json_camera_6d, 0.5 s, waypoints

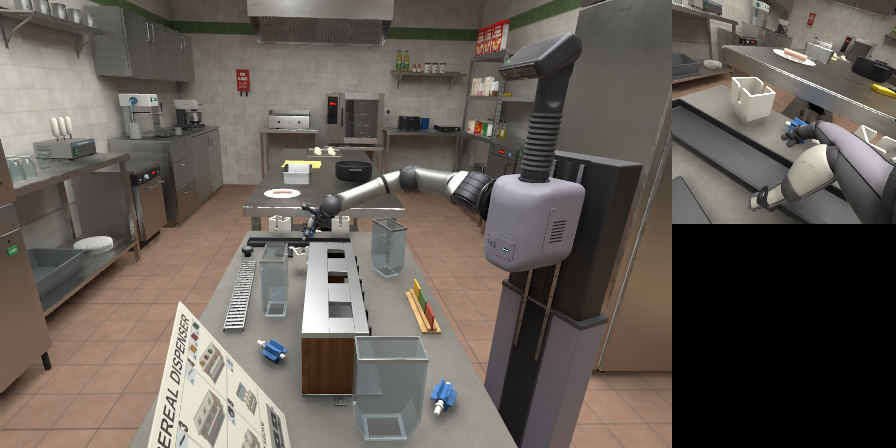R -121 40 1453, -53 81 26, -4 -33 94, 76, tips 12 -5 104, 19 84 106, 5 83 105, -9 34 55. Base. Camera 563, 2 -94 -33
{"arm": {"position": [-0.121, 0.040, 1.453], "rotation": [-0.849, -0.489, -0.202, -0.035, -0.329, 0.944], "gripper": 0.076, "thumb": [0.012, -0.005, 0.104], "index": [0.019, 0.084, 0.106], "middle": [0.005, 0.083, 0.105], "ring": [-0.009, 0.034, 0.055]}, "base": [0.000, 0.000, 0.000]}

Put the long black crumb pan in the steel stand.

{"arm": {"position": [-0.122, 0.067, 1.461], "rotation": [-0.849, -0.488, -0.202, -0.035, -0.330, 0.943], "gripper": 0.076, "thumb": [0.012, -0.004, 0.104], "index": [0.019, 0.084, 0.106], "middle": [0.005, 0.083, 0.105], "ring": [-0.009, 0.034, 0.055]}, "base": [0.000, 0.000, 0.000]}
